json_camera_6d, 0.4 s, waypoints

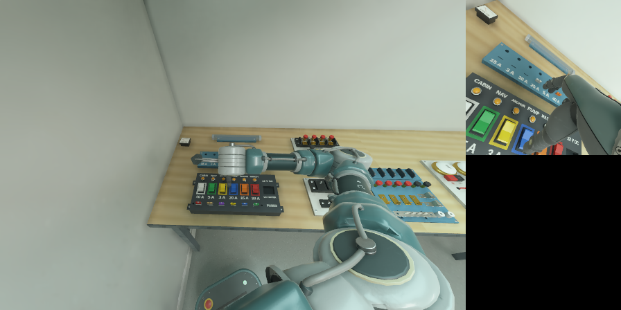R -8 64 616, 0 66 75, 9 -75 65, 96, tips 15 -12 123, 24 105 124, 7 106 125, -10 40 66, -22 39 59. Base. Camera 609, 0 -66 -75
{"arm": {"position": [-0.008, 0.064, 0.616], "rotation": [-0.996, -0.064, 0.058, 0.086, -0.751, 0.654], "gripper": 0.096, "thumb": [0.015, -0.012, 0.123], "index": [0.024, 0.105, 0.124], "middle": [0.007, 0.106, 0.125], "ring": [-0.010, 0.040, 0.066], "little": [-0.022, 0.039, 0.059]}, "base": [0.000, 0.000, 0.000]}

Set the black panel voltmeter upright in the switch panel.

{"arm": {"position": [-0.023, 0.054, 0.627], "rotation": [-0.996, -0.076, 0.043, 0.086, -0.755, 0.650], "gripper": 0.078, "thumb": [0.015, 0.004, 0.124], "index": [0.024, 0.090, 0.125], "middle": [0.007, 0.094, 0.125], "ring": [-0.010, 0.040, 0.066], "little": [-0.021, 0.039, 0.060]}, "base": [0.000, 0.000, 0.000]}
